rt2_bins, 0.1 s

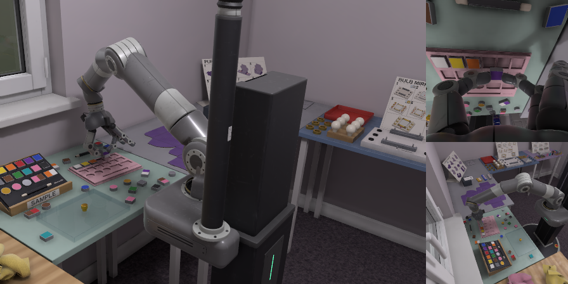R 665 -176 41, -19 -4 -98, -9 -99 6, 19, tips 0 -24 158, 30 117 164, 0 19 160, -30 115 165. Base. Camera -504 877 756, 50 -78 -39, -83 -56 7

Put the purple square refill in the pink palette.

0 130 123 127 128 128 128 228 128 128 128 128 128 128 128 128 128 128 128 128 128 128 128
